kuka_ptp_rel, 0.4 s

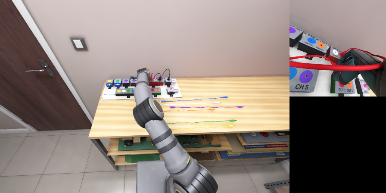R joints -40 60 -48 62 24 37 34, 679 121 67, 7 6 -100, 91 -42 4, 1, tips 15 29 90, 15 48 91, 5 37 53. Torso joints 548. Base. Camera 20 156 645, 68 -3 -73, -4 -100 0

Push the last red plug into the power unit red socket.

PTP_REL {A1 -5.75, A2 -1.69, A3 -12.55, A4 2.69, A5 -6.57, A6 20.71, A7 7.22}
GRIP(0.0)
